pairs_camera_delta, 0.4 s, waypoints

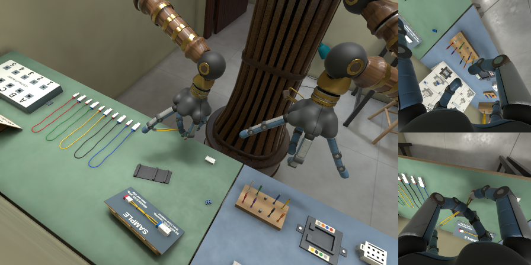R -68 -9 886, -37 65 67, 36 76 -54, 0, tips 0 -7 163, 44 0 179, -2 9 163, -133 0 167. L 258 72 691, -23 82 53, 33 -45 83, 30, tips 0 25 163, 146 0 158, 0 -25 163, -143 0 160. Base. Camera 1577, 6 -63 -77

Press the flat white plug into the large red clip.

R: position x=+14 y=+5 z=-1 rotation rx=+2.8 ry=+18.2 rz=+4.2 thumb thumb_x=+0 thumb_y=+5 thumb_z=-4 index index_x=+0 index_y=+0 index_z=+0 middle middle_x=+1 middle_y=-9 middle_z=-7 | L: position x=+0 y=+0 z=+0 grip=+1 thumb thumb_x=+0 thumb_y=+0 thumb_z=+0 index index_x=+0 index_y=+0 index_z=+0 middle middle_x=+0 middle_y=+0 middle_z=+0 ring ring_x=-4 ring_y=+0 ring_z=-4 | base forward=+0 left=+0 turn_left=+0.0
